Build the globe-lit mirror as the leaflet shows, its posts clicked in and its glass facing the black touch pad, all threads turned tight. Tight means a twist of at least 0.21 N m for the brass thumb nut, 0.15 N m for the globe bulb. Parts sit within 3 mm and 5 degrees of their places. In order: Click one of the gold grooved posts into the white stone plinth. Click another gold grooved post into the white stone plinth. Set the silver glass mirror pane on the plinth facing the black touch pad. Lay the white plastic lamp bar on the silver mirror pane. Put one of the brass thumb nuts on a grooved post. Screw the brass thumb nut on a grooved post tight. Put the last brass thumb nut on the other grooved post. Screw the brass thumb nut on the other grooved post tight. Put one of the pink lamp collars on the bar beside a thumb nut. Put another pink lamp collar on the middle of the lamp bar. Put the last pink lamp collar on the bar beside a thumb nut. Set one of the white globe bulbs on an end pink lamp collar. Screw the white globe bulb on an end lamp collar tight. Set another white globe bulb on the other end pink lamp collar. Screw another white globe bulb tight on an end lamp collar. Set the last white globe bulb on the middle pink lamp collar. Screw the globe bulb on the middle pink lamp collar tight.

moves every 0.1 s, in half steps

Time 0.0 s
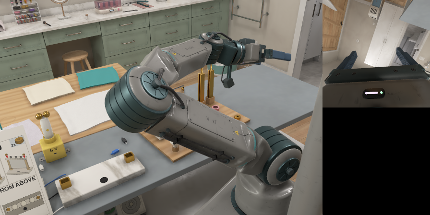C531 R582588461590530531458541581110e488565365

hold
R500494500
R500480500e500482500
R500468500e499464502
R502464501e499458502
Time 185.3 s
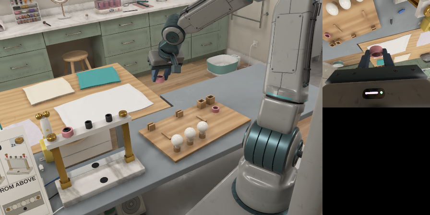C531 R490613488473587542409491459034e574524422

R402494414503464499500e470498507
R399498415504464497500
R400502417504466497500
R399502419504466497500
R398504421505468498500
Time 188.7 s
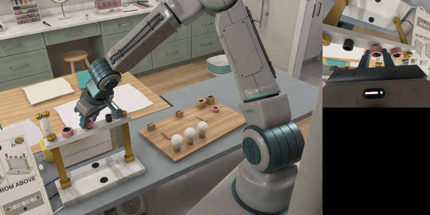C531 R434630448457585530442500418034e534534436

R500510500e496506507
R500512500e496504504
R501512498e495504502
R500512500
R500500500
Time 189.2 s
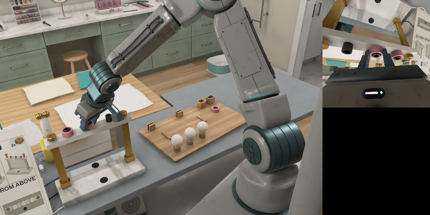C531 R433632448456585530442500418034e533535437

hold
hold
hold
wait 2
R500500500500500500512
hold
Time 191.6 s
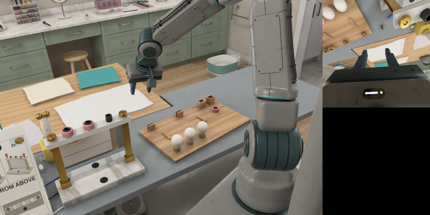C531 R478620483477588542406491466049e557524424

R597500579504496493500e551502505
R595500578504494493500e555506511
R596500576505494494500e556508514
R596500576505494494500e556510517
R596502576504494496500e556516521
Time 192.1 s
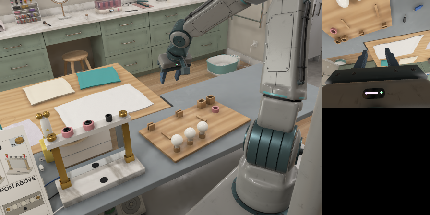C531 R504620504479587544408498461049e572526426

R598506577504494496500
R599512575504496496500
R598518573503498495500
R597528570503500495500
R594540567504502497500
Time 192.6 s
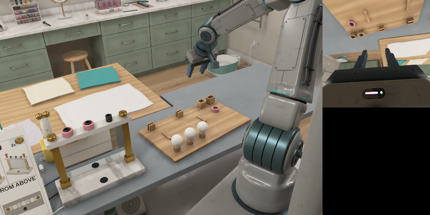C531 R531626524482587546409503459049e587533434

R591554560504506500500
R582574547502510501500
R572588535502514501500
R563600522501518503500
R554606513502520505500
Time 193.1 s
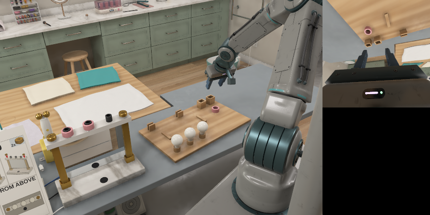C531 R552648534486586549405502470049e593542444

R542604514502520505500e457526550
R531594518500516504500
R516572521e480536546
R502546519500504500500e494534535
R498522513
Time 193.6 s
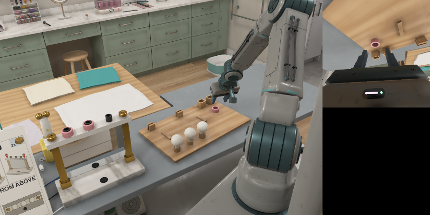C531 R557668539488586550402499479049e586550456

hold
hold
hold
hold
hold
R498500499
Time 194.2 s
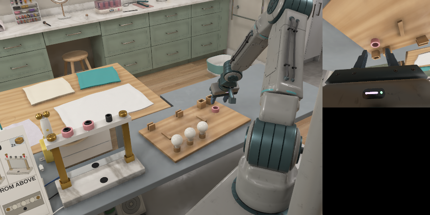C531 R557668539489586551402499479049e586551457

hold
hold
hold
R500522513
R499544529
R498556537
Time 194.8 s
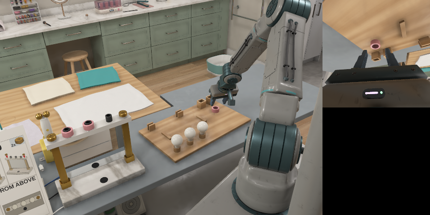C531 R557673542488586550402499479049e586555461

R496554536502500501500
R495546529
R496538522
R496522513
hold
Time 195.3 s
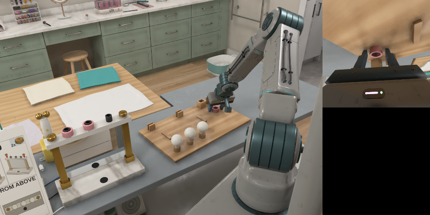C531 R556684549488585551402499479049e588567468

hold
hold
R502500501500500500460
R500500500500500500460
R500500500500500500463
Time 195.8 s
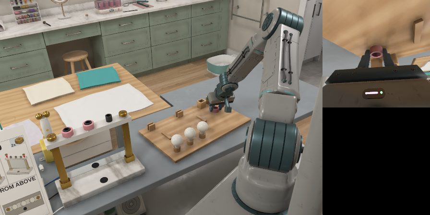C531 R556684549488585551402499479034e588567468

hold
R500494500
R500472500e487476489
R498448499e478456480
R487428494501498498500e486448471
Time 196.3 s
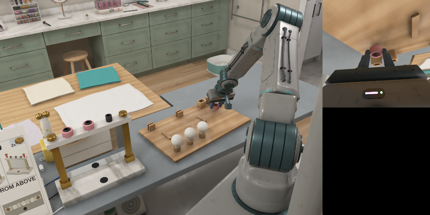C531 R556678549488585551402499479034e585562466

R469422487500492496500
R436434475499484493500
R409448464501476489500
R392456458504474488500
R389458454504472488500
